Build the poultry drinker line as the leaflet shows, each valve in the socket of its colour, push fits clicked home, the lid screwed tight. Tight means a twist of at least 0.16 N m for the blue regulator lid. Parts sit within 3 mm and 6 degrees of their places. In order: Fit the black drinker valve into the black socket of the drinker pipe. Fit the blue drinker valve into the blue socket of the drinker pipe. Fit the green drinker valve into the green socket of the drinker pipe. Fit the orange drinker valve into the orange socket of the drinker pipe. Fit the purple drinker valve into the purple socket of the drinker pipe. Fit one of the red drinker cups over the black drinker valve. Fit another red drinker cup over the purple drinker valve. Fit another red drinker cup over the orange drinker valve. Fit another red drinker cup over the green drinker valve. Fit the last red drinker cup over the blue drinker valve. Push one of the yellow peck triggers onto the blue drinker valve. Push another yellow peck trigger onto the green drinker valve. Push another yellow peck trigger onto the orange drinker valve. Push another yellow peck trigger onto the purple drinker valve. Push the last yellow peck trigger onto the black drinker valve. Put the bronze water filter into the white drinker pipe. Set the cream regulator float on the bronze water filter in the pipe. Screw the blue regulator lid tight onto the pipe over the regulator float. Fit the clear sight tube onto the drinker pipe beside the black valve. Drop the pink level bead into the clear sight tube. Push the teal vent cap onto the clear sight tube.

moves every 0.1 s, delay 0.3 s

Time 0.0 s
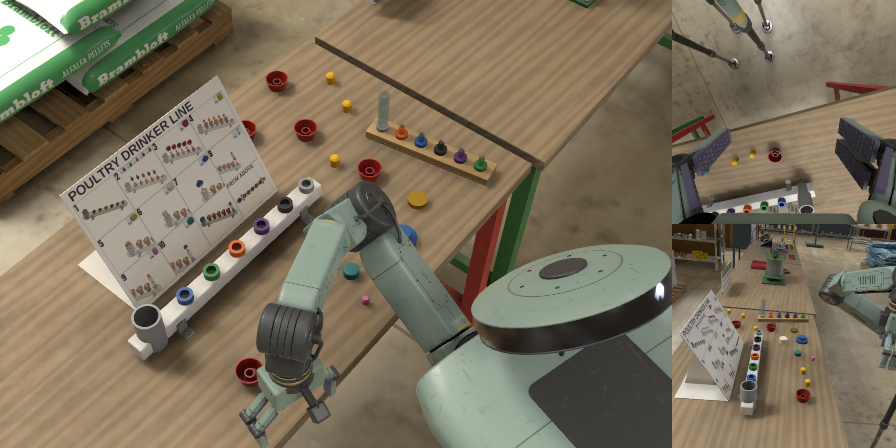C553 R484815398500600500418500442120e510791476

hold
B504497500
B512490501
B524480502
B534471502
B539467502
B539467503
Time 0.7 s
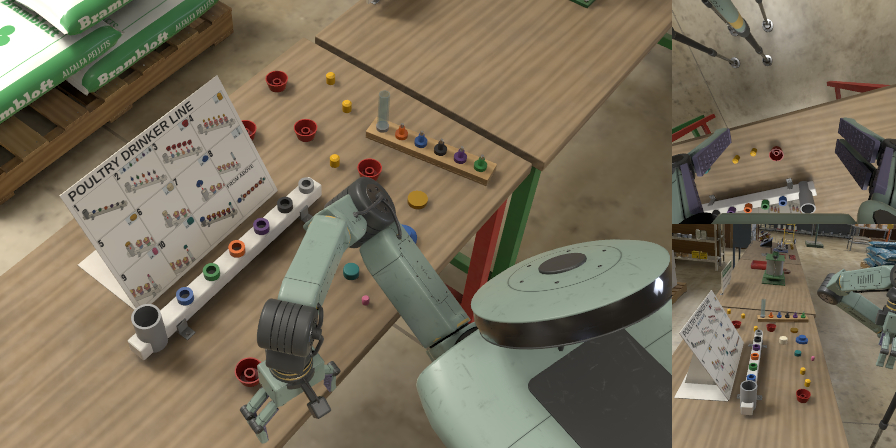C553 R485815401500600500418500442120e510791478

B535471503
B526478502
B515488501
hold
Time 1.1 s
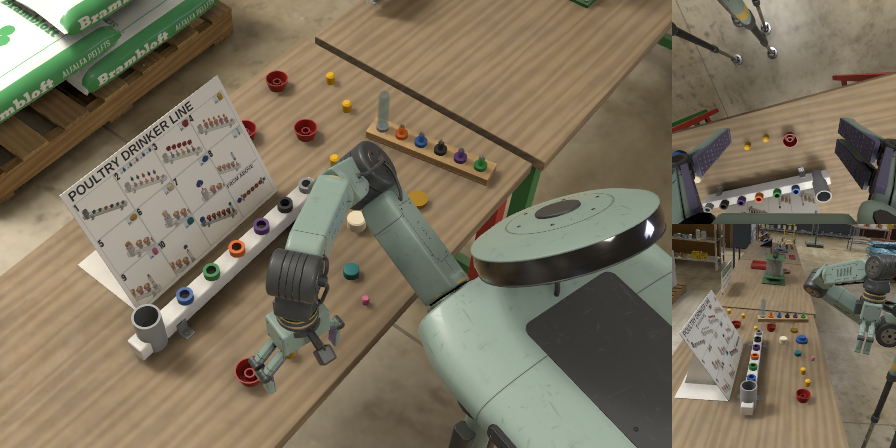C553 R486815422500600500419500442120e511791498

hold
hold
hold
hold
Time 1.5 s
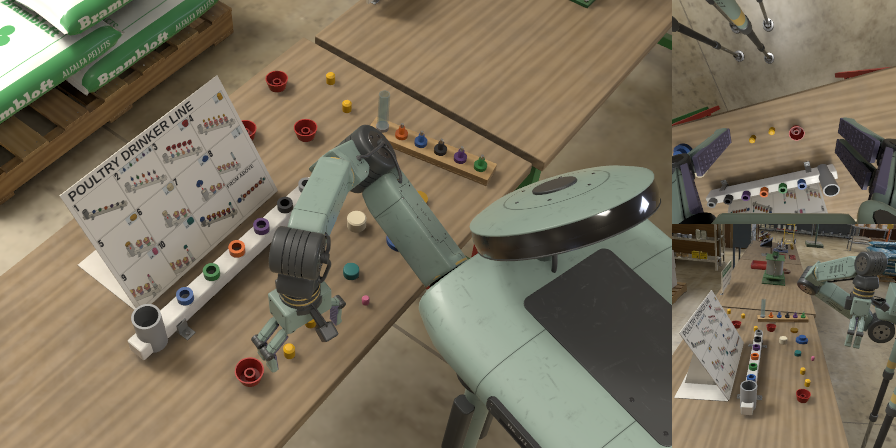C553 R487815429500600500419500441120e511792508

hold
R505497509500504500460
R510494521500508500460
R515497535500513500460
R520502545500517500460e554499532
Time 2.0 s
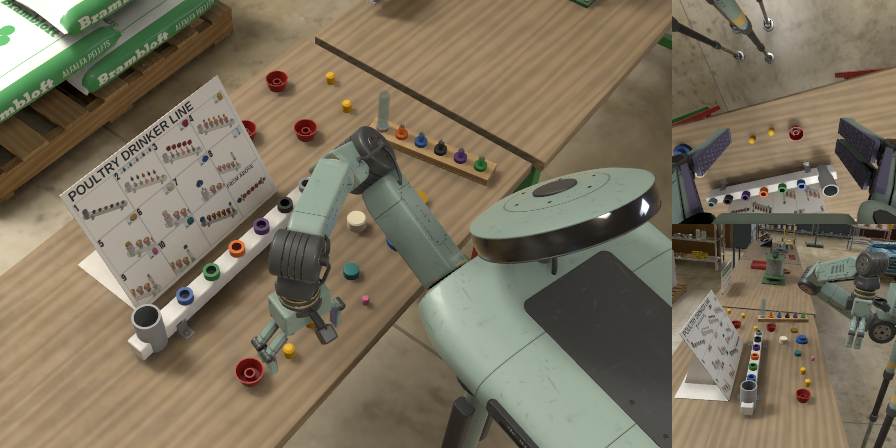C553 R487815429500600500419500441120e511791507

R523505550500519500460e563501532
R524506550500519500460e567504527
R524508551500519499460e571504521
R524508550500518499460e575500513
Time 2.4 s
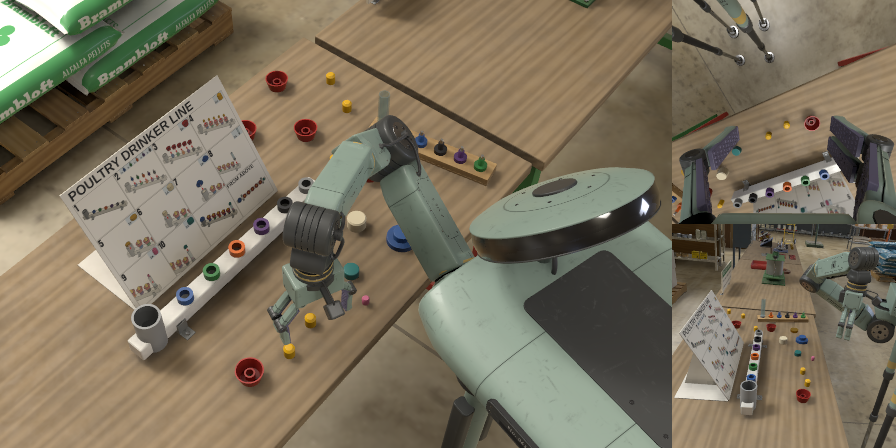C553 R492814443500600500410500457102e525792518

R523508549501518500460e576499505
R523510550501519500500e572503499
R522510550501519499500e565505494
R522510550500519499500e562503488
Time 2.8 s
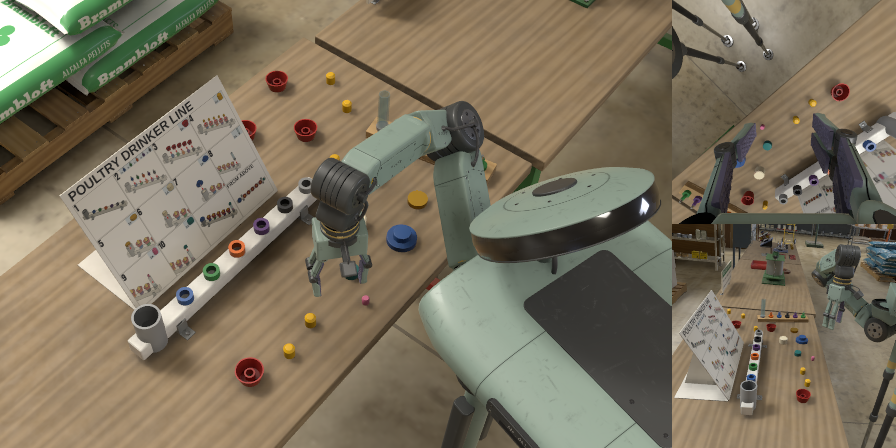C553 R503817465500600499401500484065e556794528

R523511551500519500500e562499480
R523511550501519500500e553501480
R524512550501519499500e547497476
R523512549501518500500e538501479
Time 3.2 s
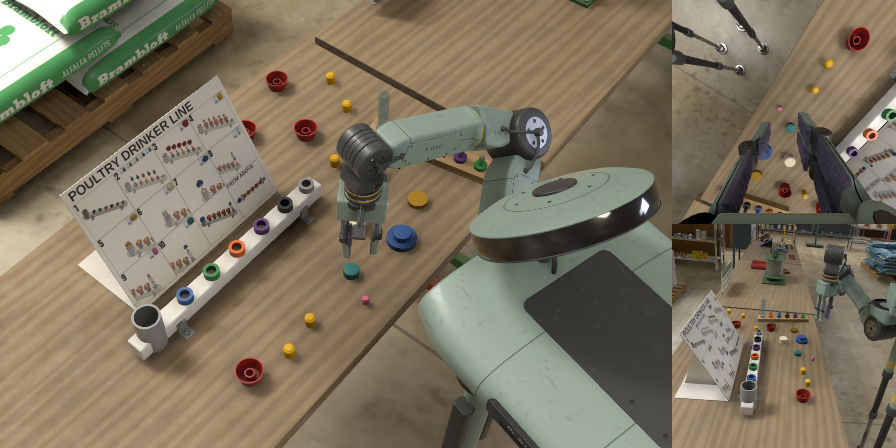C553 R512822487500600499401500513035e586796526

R522512550501519500500e529508486
R522512551501519500500e522512491
R522513550501519500500e520502486
R522513550501519500500e518493483
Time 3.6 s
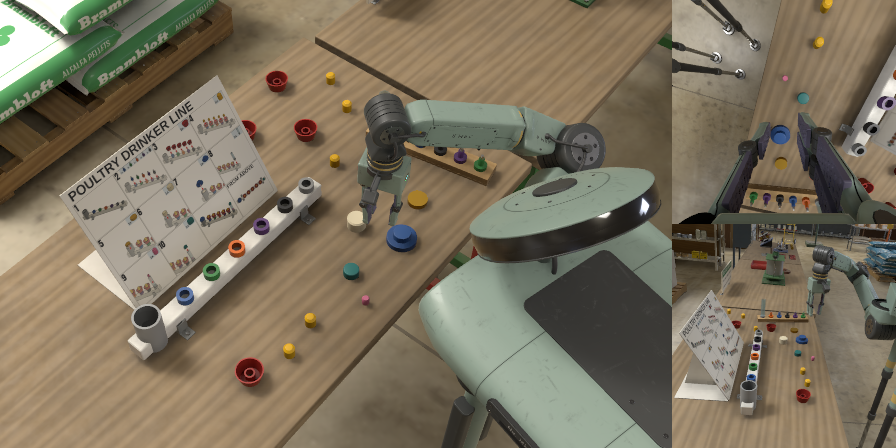C553 R522827508500600499408500540035e607796517

R522513548501518500500e512496488
R522514549501518500500
R522515551501519500500
R521515550501519499500
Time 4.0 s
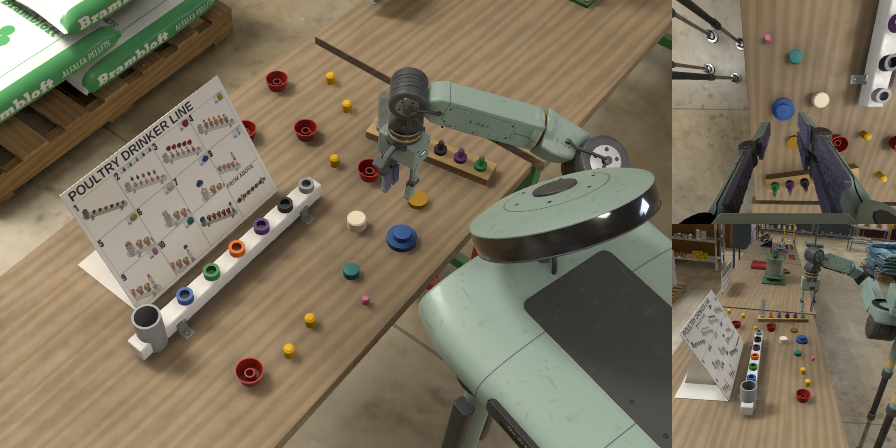C553 R532833530500600499424500564034e616798511

R521516550501519499500
R521516549501519500500
R520517548501519500500
R520518548501519500500
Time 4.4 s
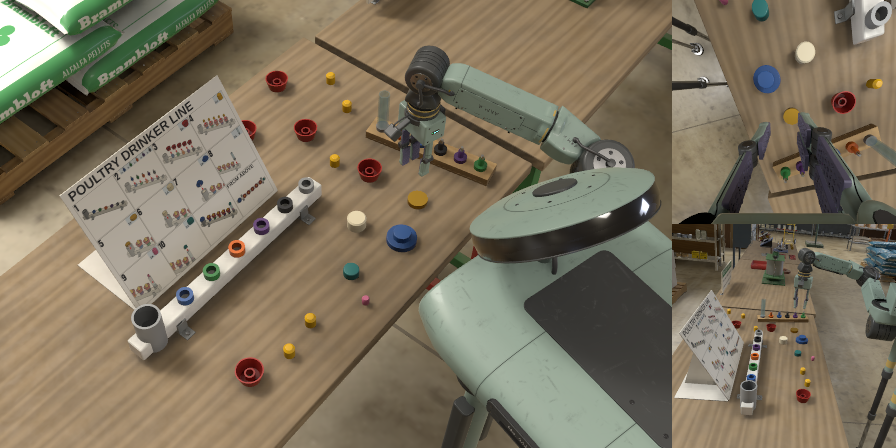C553 R542839551500600499444501583034e619800510

R519520548501518500500
R519522547501518499500
R515522539501516499500
R511521531502514500500
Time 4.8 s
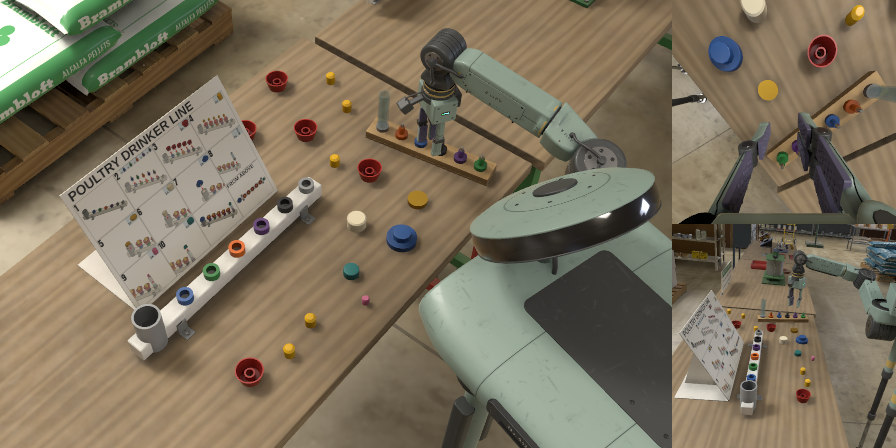C553 R551846572500600499470501595034e617804513

R505518518502509500500
R500515508501504500500
R498509502
hold
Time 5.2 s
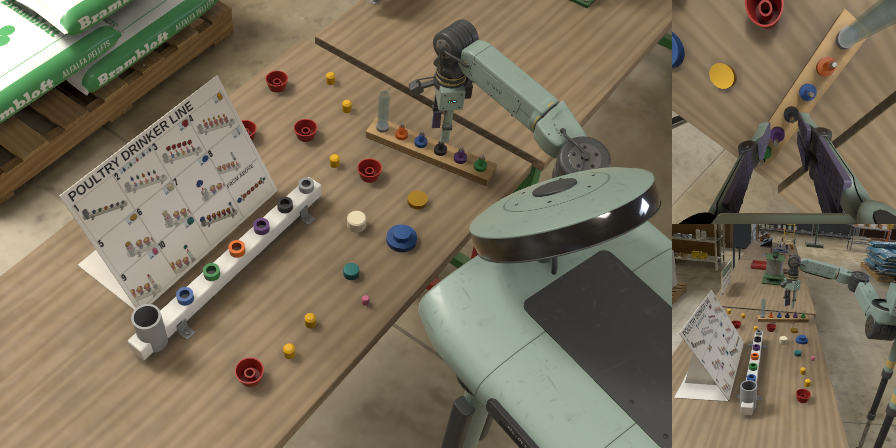C553 R559856589500600499494501600035e613808518

hold
hold
hold
R499507500
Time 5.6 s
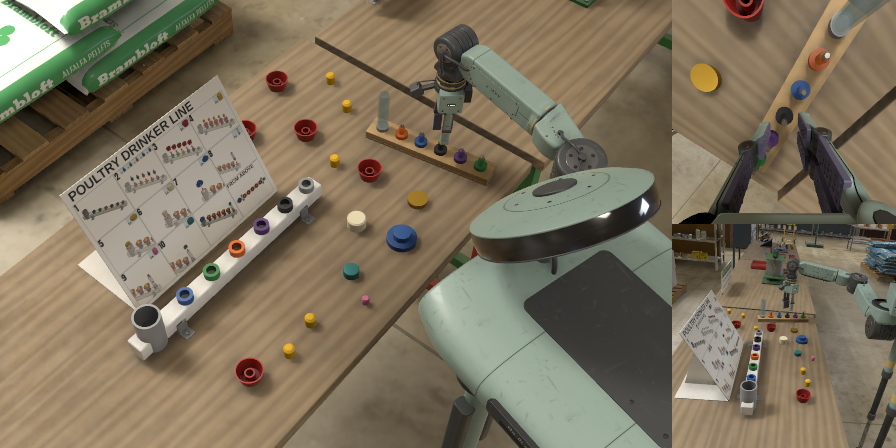C553 R559860591500600500498500600035e612810519

R499515500
R500521500
R500520500
R500515500
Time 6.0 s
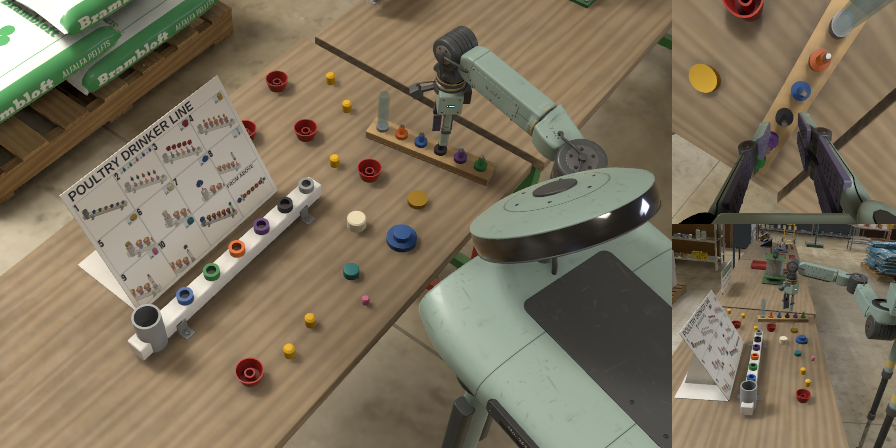C553 R559862591500600500498500600034e612811519

R500510500
R500505500
hold
hold
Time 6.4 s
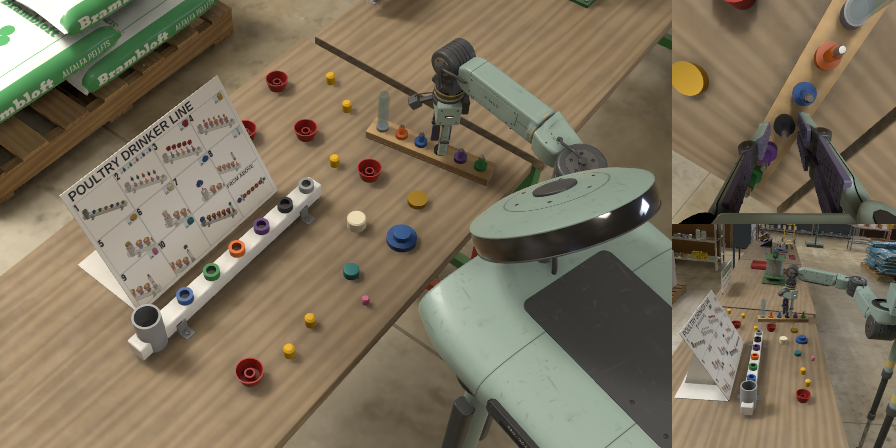C553 R559869591500600500498500600035e613815519

R500500500500500500472
hold
hold
hold
hold
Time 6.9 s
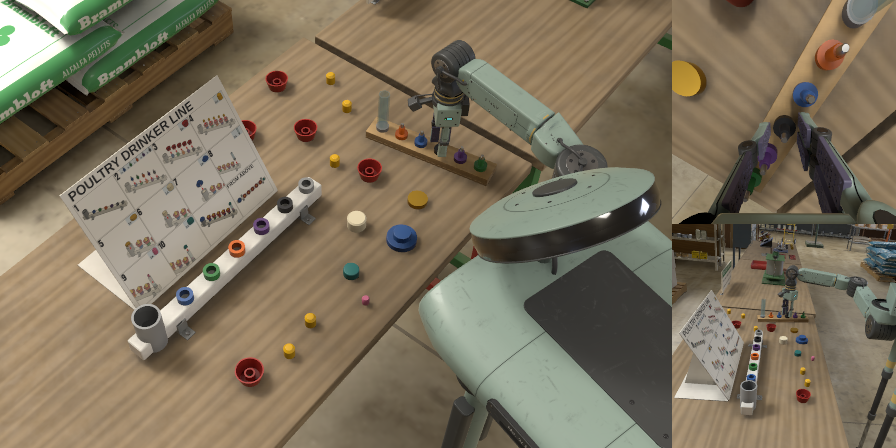C553 R559870591500600500498500600033e614815519

hold
hold
hold
hold
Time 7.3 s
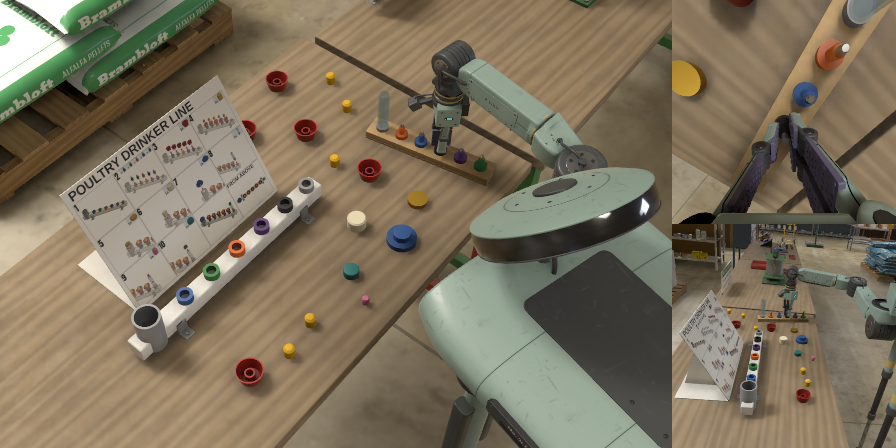C553 R559870591500600500498500600012e614815519

hold
hold
hold
R500488500
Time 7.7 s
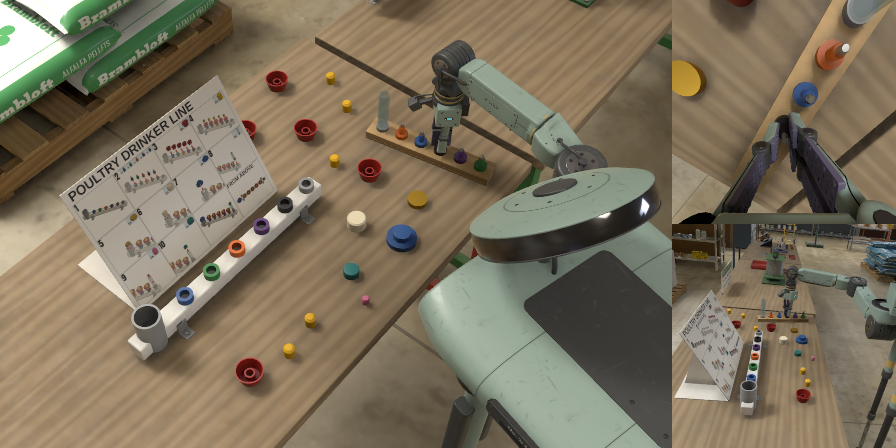C553 R559870591500600500498500600011e614815519

R498476499500499500500
R487468493500494500500
R475466487500490499500
R464470481500488499500
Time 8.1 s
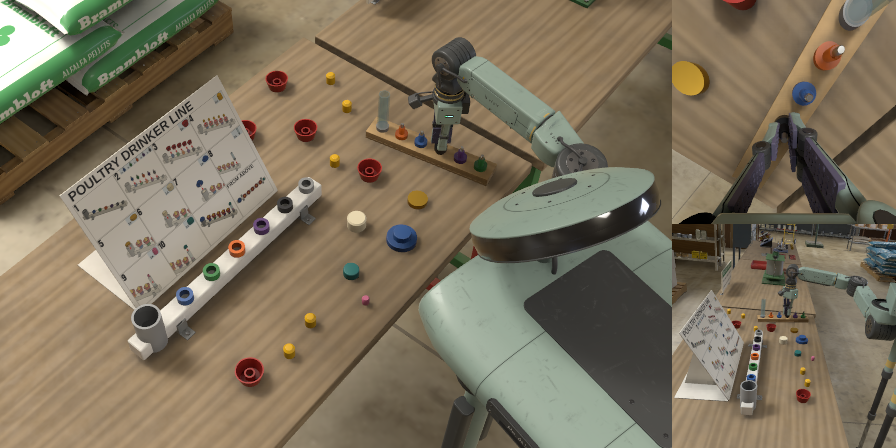C553 R559867591500600500498500600011e613814519

R457477477500487500500
R453482475500486500500
R452486474499487500500
R451489474499487501500
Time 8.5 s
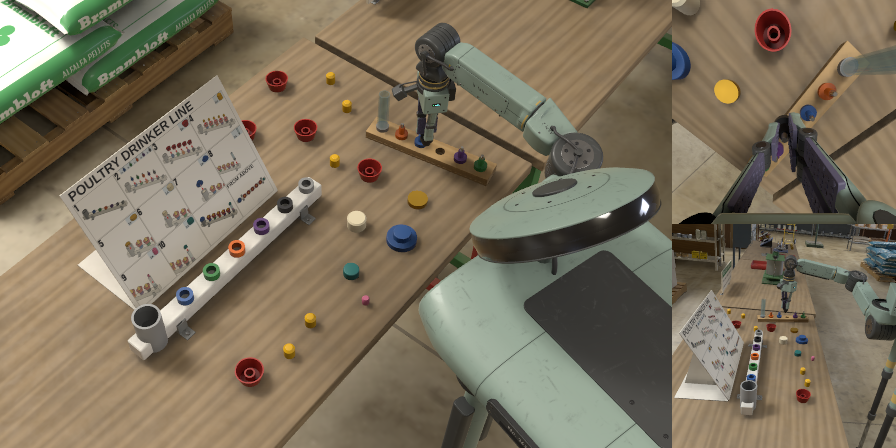C553 R547853585500600500483500598011e609807520

R452492475500487501500
R452493474500487500500
R452494474500487500500
R450496473499487501500
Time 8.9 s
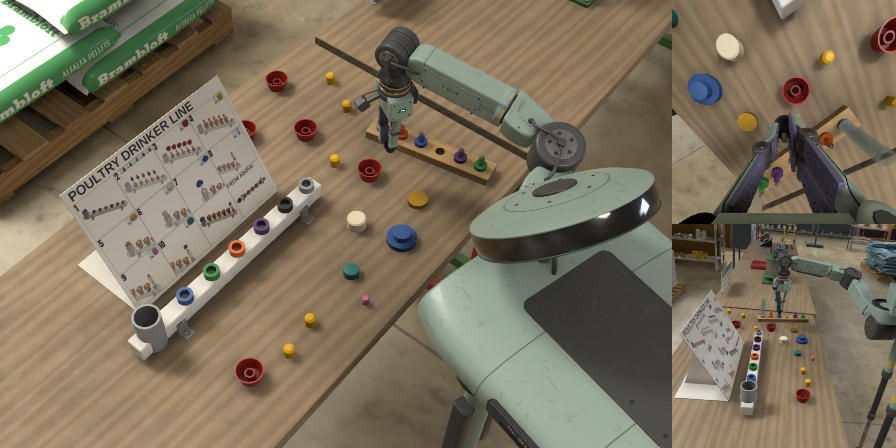C553 R526848573500600500463500593011e601803523

R450498474499487501500
R452500475500487500500
R450501473500487500500
R451503474500487501500
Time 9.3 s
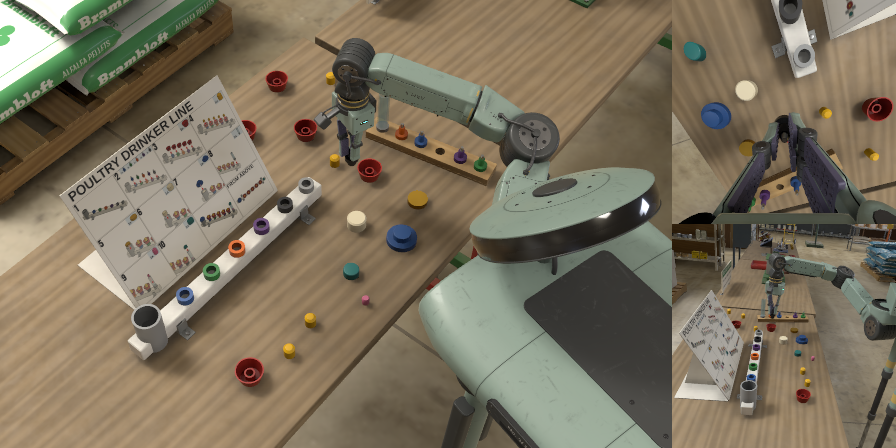C553 R505845562500600500446500584011e589802527

R452505475500487501500
R459508478500489500500
R469511483500491500500
R481513490500494501500
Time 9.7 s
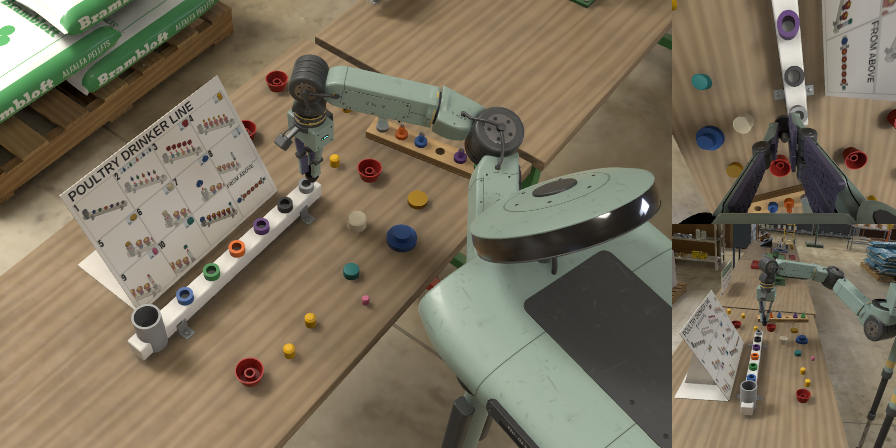C553 R484846550500600500430500572011e573801530

R491512496500497501500
R498507499
hold
hold
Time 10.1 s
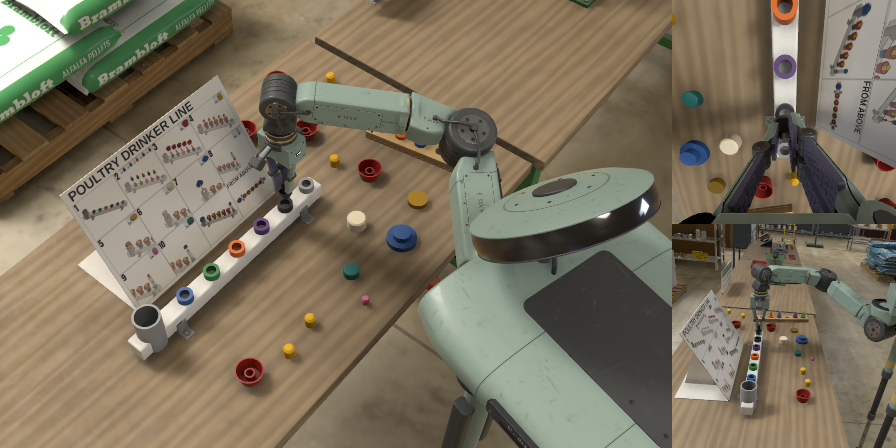C553 R472851544500600500422500563011e561803532

R500500500
R500501500
R500506500
R500511499
R500514500
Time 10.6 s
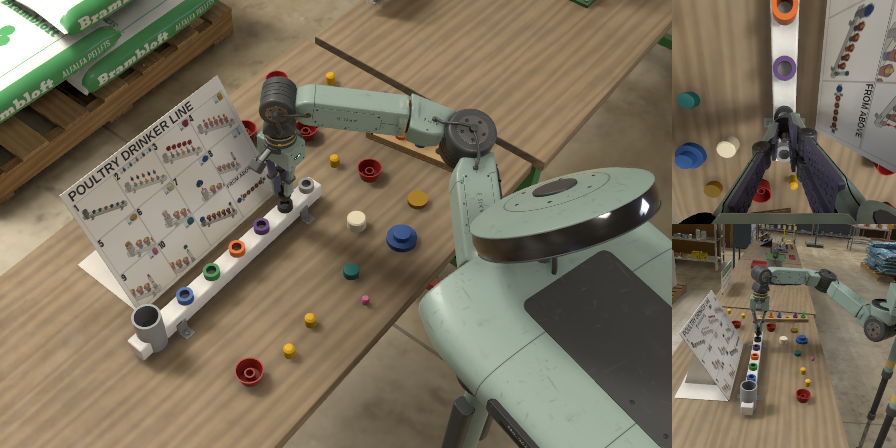C553 R472852543500600500422500563011e561804532

R500513500
R500512500
R500515500
R500516500
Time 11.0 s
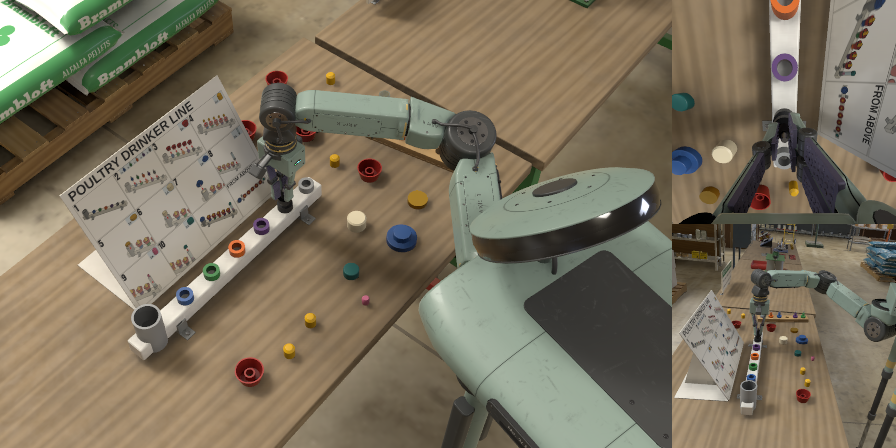C553 R472857543500600500422500563011e561806532

R500520500
R500519500
R500515500
R500509500
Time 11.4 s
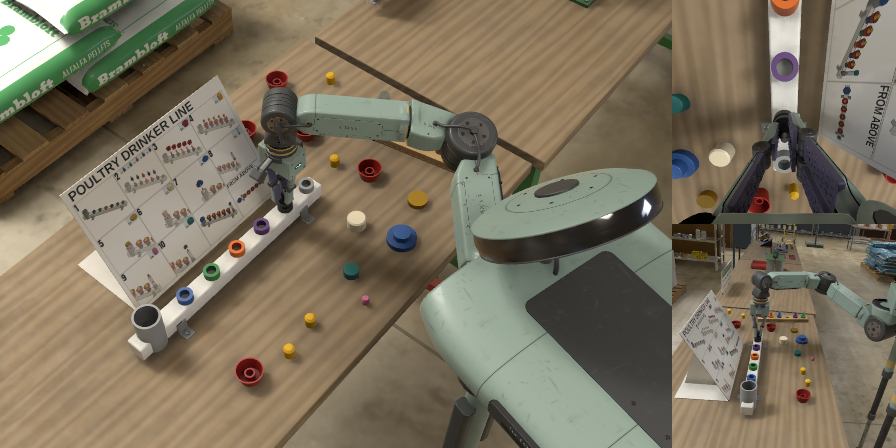C553 R472859543499600501422499563011e562807533

R500502500
R500499500
R500497500
hold
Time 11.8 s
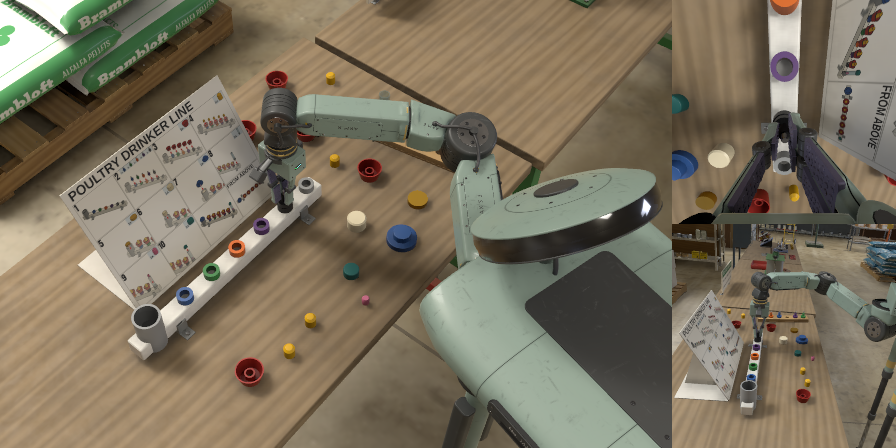C553 R472859543500600500422499563011e562808533

hold
R500497500500500500514
hold
hold
hold
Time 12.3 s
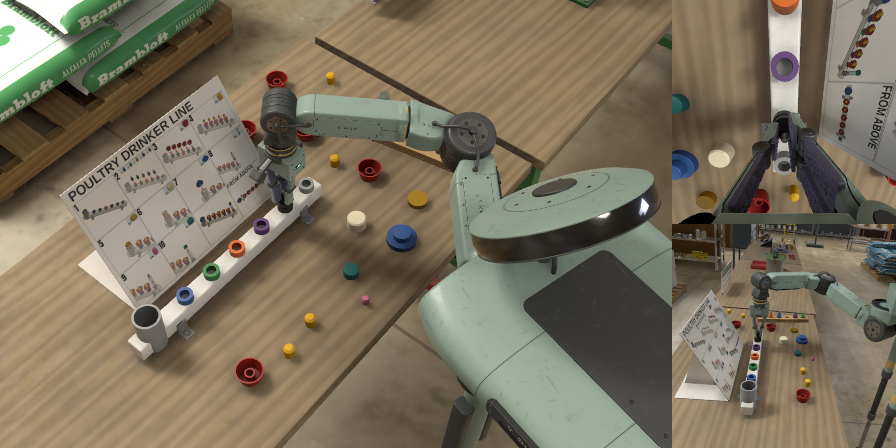C553 R472859543500600500422500563011e562807533

hold
hold
hold
hold
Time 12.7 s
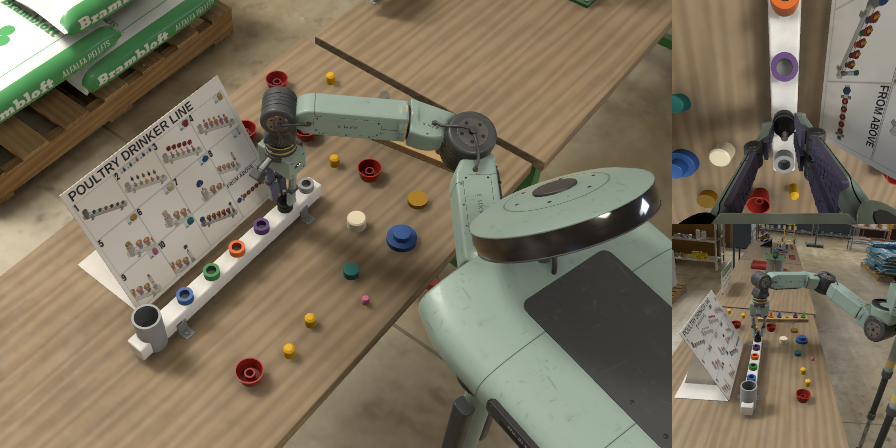C553 R472858543500600500422500563025e562807533

R500489500
R501477501500501500509
R507468505500504500500
R515467510500507500500
R528474519500511500500
R539482527500513500500
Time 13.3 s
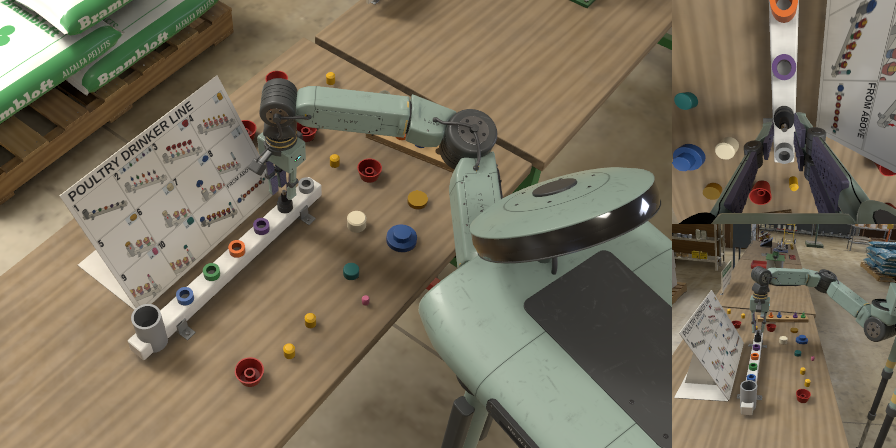C553 R473852544500600500423500564027e561805532

R545491531500514500500
R546497532500514499500
R545501531499514499500
R545503531500514500500
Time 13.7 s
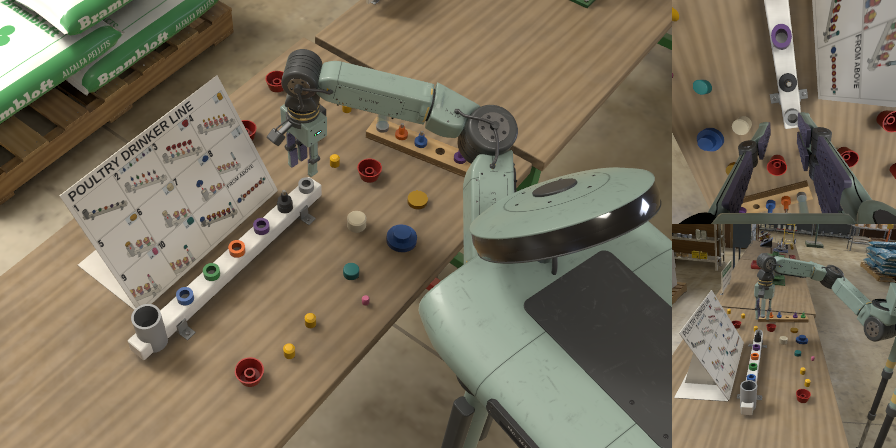C553 R486842553499600500434499576034e569800530

R545505531500513500500
R544507531500513499500
R545509531500514499500
R544510530500514500500
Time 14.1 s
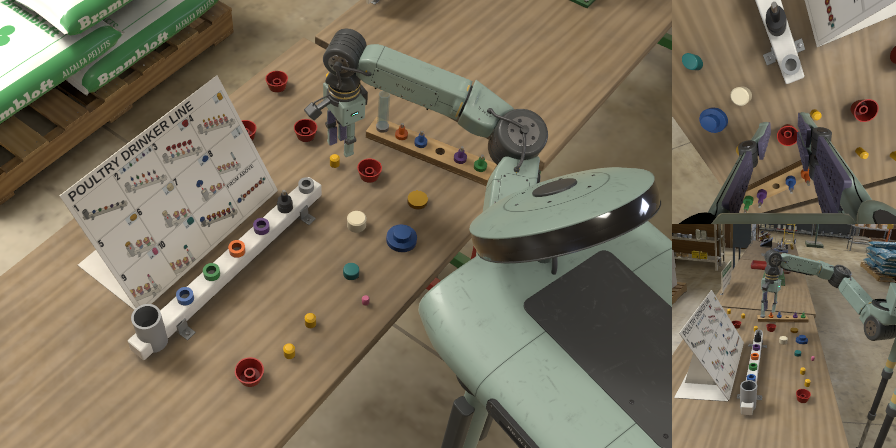C553 R505842567499600500452500588034e583800528

R545512531500514500500
R544513531501513499500
R541514529501513499500
R541517528501513500500
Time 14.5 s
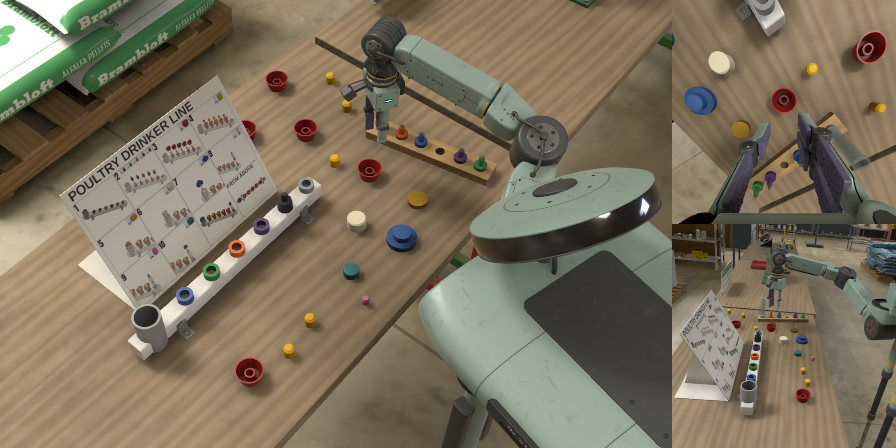C553 R524846580500600499471500596034e593802526

R534518524500511500500
R527519519500509500500
R515517511501506500500
R506513504501503500500
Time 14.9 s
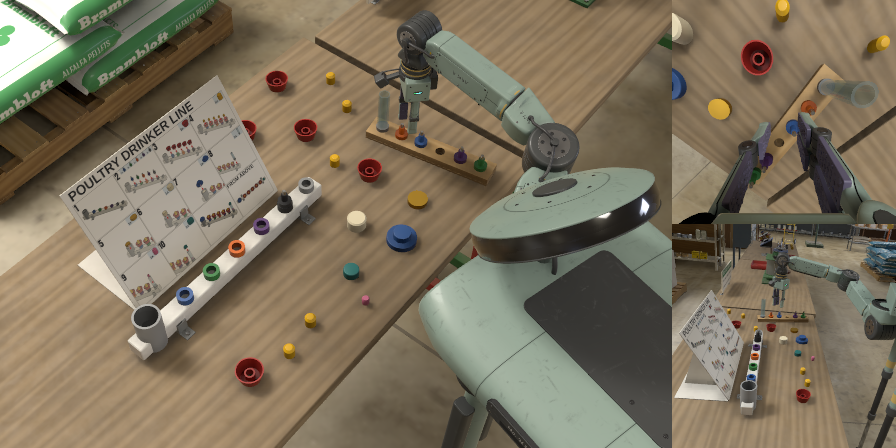C553 R542853593500600500490500599034e599806525

R501507500
hold
hold
hold
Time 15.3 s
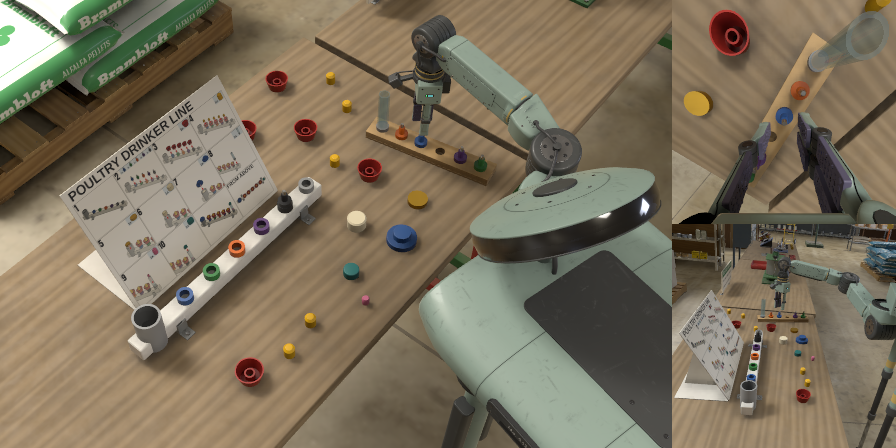C553 R548859597499600500498500600034e601810525

R500508500
R500516500
R500520501
R500519500
R500515500
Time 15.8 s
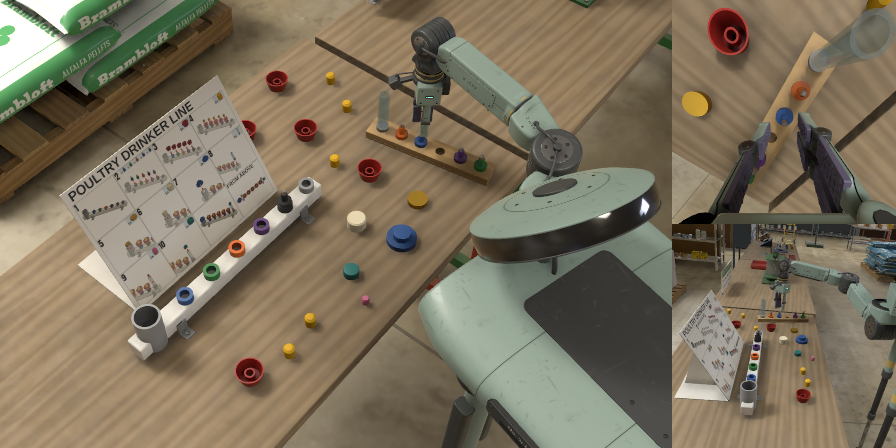C553 R548861597500600500498500600034e602811525

R500511500
hold
R500501500
hold
